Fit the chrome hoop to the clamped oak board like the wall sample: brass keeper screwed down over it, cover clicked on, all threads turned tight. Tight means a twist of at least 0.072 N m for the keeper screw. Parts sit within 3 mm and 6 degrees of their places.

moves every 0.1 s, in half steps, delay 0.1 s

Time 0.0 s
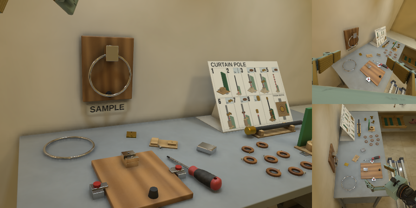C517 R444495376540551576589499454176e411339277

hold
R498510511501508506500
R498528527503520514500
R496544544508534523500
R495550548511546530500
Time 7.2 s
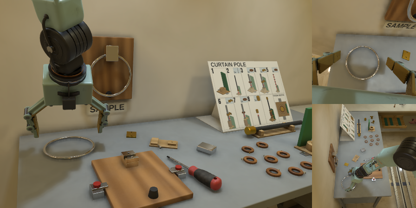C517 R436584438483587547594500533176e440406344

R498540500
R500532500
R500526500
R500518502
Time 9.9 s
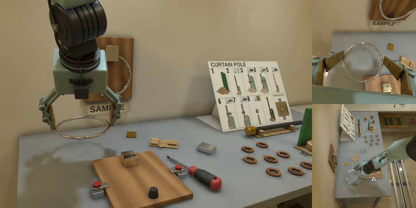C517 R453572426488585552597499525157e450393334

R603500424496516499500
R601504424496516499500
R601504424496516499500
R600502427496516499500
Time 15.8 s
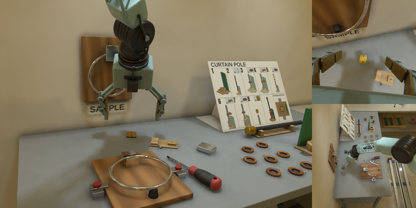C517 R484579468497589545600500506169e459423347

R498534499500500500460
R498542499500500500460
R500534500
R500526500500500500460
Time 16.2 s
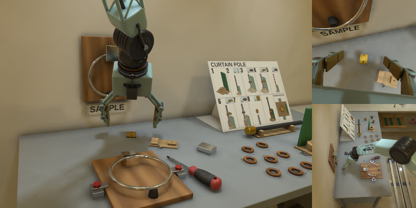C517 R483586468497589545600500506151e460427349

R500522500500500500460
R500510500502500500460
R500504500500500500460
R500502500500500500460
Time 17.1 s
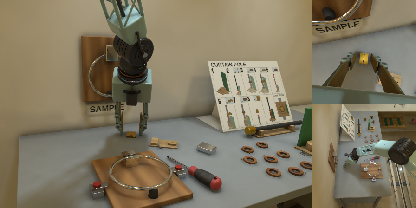C517 R483590468497589545600500506057e460431350

hold
hold
hold
hold
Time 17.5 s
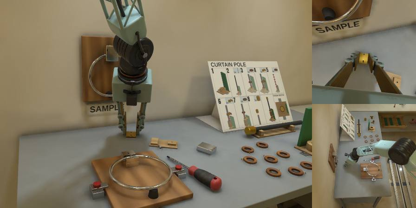C517 R483590468497589545600500506035e460431350

hold
R500490500
R500474500500496500500
R501456498499484494500
R501450496497466486500
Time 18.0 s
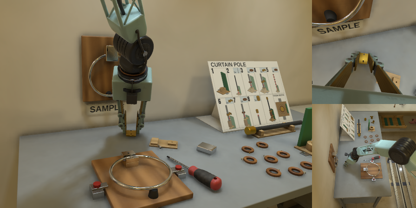C517 R483587468497589545600499507035e460429349

R500452490495452481500
R500452484495444479500
R500458475493438479500
R501468469491436480500
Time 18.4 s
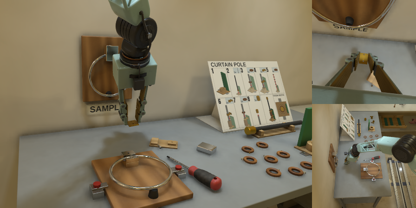C517 R483577466495590543591486539035e460421346

R502478467489436478500
R501484463487438480500
R501490463487438480500
R503494462488436482500
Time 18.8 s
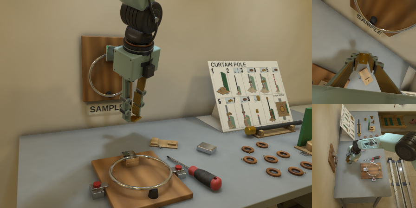C517 R484571459492594534560477577035e461417344

R503498462488436482500
R504500464486436483500
R502500465486436485500
R502500465486436485500
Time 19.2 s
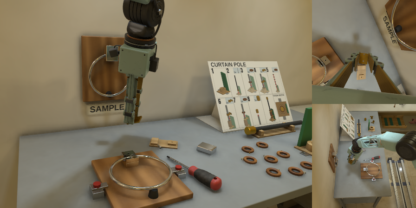C517 R484570451491597523514479597035e461416343

R502502465487436487500
R502500465485436487500
R502502465483434490500
R502500465483434490500
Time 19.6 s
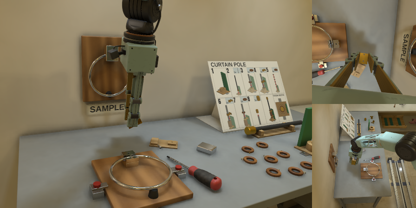C517 R485570444493599512472487595035e460416344

R502502465482436492500
R502500465482436492500
R502502465480436493500
R501502461478436495500
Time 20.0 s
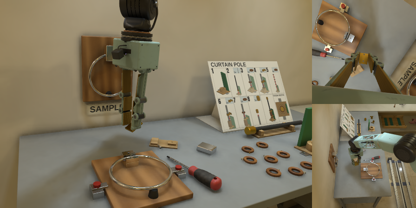C517 R485570436497600498430499571035e458418346

R501502461476436495500
R503502460475436498500
R502502458473436500500
R501502454471438501500
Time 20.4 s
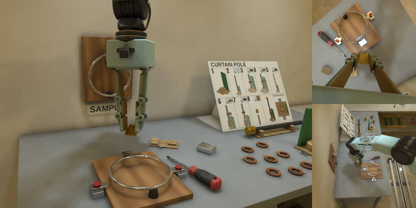C517 R486570427505598483403509523035e455420348

R501502452469440501500
R502504450468442504500
R502510450468450506500
R501516452472460505500
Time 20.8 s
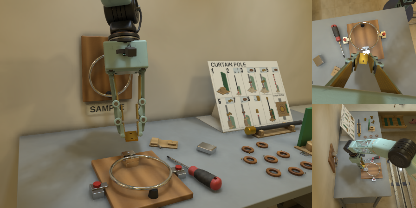C517 R487570417514594468403507477035e451423350

R501522463480474503500
R501526479490488500500
R500520492
hold
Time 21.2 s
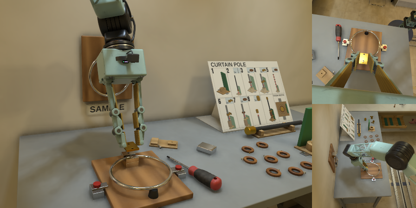C517 R487574410520589459410500456035e449428352

R498502499
hold
R500502500
hold
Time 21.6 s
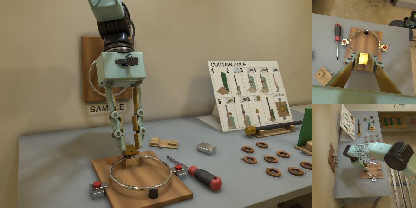C517 R487576409520589459410500456035e449428353

hold
hold
R500506502
R501512504
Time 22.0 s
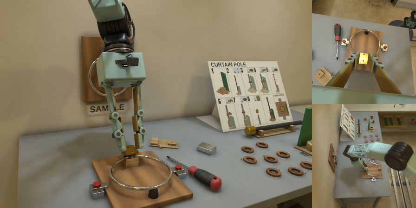C517 R487576409520589459410500456035e449429353

R502512501
R500506500
R500504500
R500504502
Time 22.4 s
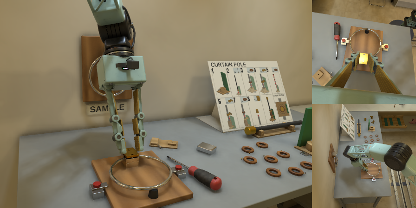C517 R487578410520589459410500457035e449431353

R500506500
R500504500
R500504500
hold
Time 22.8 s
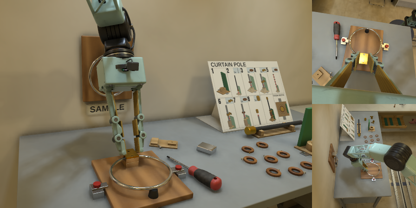C517 R487579410520589459410500456035e449431353

hold
hold
hold
R500500500500500500515
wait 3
R500498500
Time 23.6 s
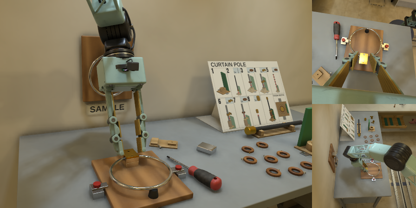C517 R487579410520589459410500456050e449431354

R500494500
R500478502502502500500
R506462507504504501500
R521454528515510503500
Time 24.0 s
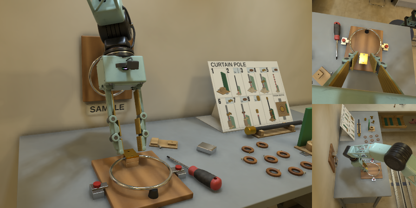C517 R487577410520589459410500457050e449430353

R541462552526520504500
R561482576537532508500
R571506592544538512500
R574526593544538512500
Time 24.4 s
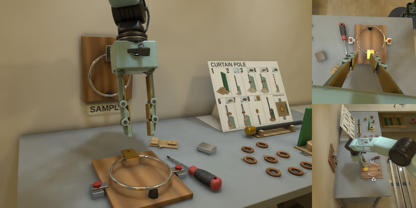C517 R493569418515594469406504467050e456424349

R571536588541536509500
R551548566532528507500
R532556540522518505500
R515550519
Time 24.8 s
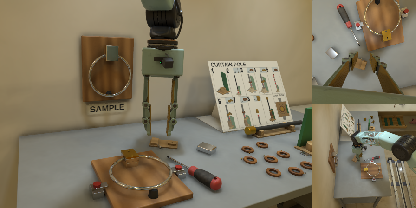C517 R508576437501600494400501496050e470432347

R504534507
R499518502
R500506500504500499500
R500502500
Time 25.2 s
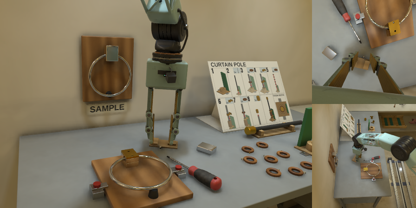C517 R510584440500600499400500500050e472437348

hold
hold
hold
hold
R500518500500500500466
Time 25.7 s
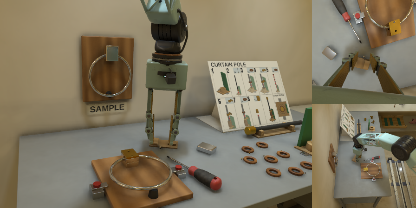C517 R510584440500600500400500500050e472436348

R500534500
R500538500
R500522500
R500508500
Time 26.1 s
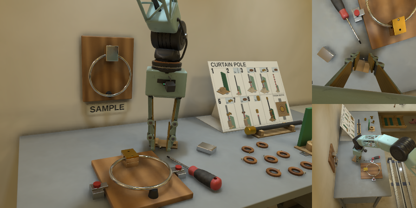C517 R510590440500600499400500500030e473440349

R500506500
hold
hold
hold
hold
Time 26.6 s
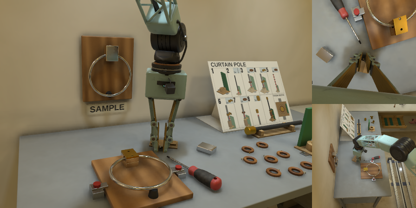C517 R510591440500600500400500500016e473441349

hold
R500500500500500500491
hold
hold
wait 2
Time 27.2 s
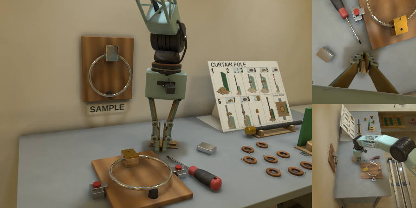C517 R510591440500600500400500500008e473441349

R500498498
R499496494
R500496490
R500498490
R499500488
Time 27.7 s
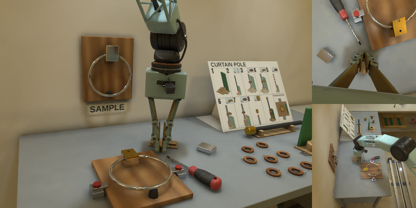C517 R510591439500600500400500500008e473440349

R500502490
R501504494
R499504496
hold
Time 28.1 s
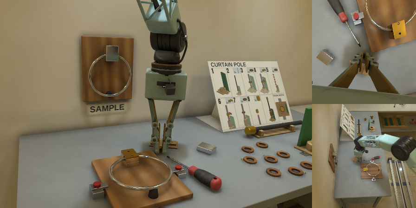C517 R510591437500600500400500500008e473438348

hold
hold
R500502500500500500509
R500500500
hold
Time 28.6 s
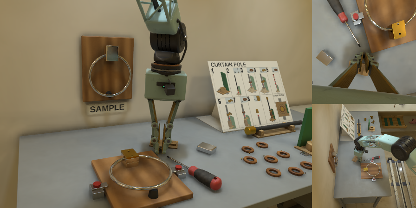C517 R510591437500600500400500500008e473438348

hold
R500500500500498500500
R502500500500490500500
R502500501500478500500
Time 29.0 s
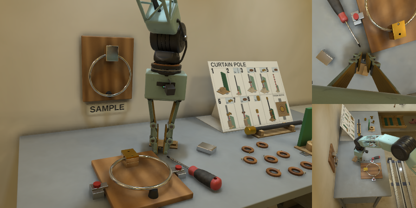C517 R510591437500600500400500498018e473438348

R502500501500470500500
R502500501500464500500
R504500501500462500500
R505500503500464500500
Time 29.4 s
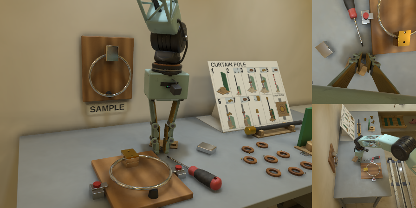C517 R510591437500600500403500475018e473438348

R502502501500478500500
hold
hold
hold
hold
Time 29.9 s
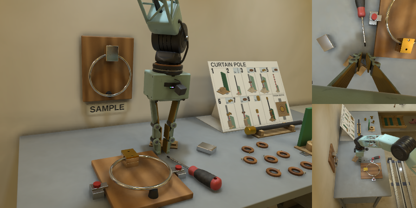C517 R511591437500600500407500462018e474439348

R500498502500482500500
R503498503500466500500
R503500503500474500500
hold
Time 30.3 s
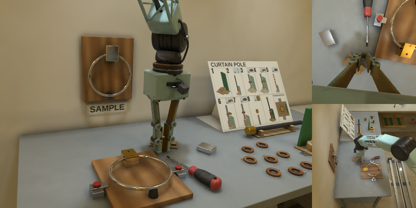C517 R511591438500600500414500449018e474439348

hold
hold
R500500500500500500482
hold
hold
